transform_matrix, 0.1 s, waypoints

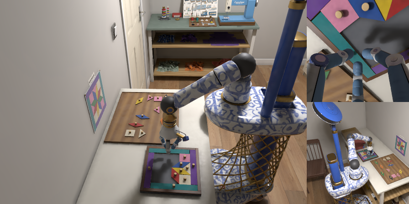R 416 352 867, 1 1 -100, 92 40 1, 18, tips 0 -17 146, 15 8 146, -15 8 146. Base. Camera 377 1150 1717, 10 -80 -59, -99 -9 -5
matrix: -0.401 0.916 0.005 0.416 0.916 0.401 0.006 0.352 0.003 0.007 -1.000 0.867; gripper: 0.018; thumb: 0.000 -0.017 0.146; index: 0.015 0.008 0.146; middle: -0.015 0.008 0.146
base: 0.000 0.000 0.000

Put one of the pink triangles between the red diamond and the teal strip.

matrix: -0.524 0.851 0.006 0.432 0.851 0.524 -0.002 0.288 -0.005 0.004 -1.000 0.866
